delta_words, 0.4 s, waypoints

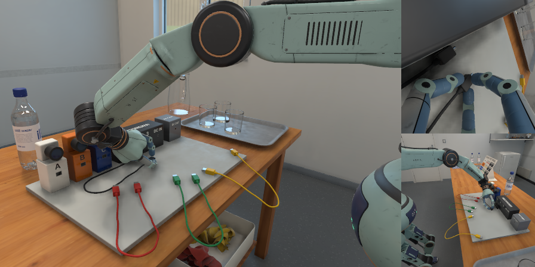R -140 355 734, 37 63 68, 91 -40 -13, 16, tips 0 -16 147, 12 7 147, -15 9 147. Base. Camera 389, 2 34 94, 100 -5 0

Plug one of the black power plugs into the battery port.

R up 5 tipaway 0 close 16t500519489i481489487m524484483
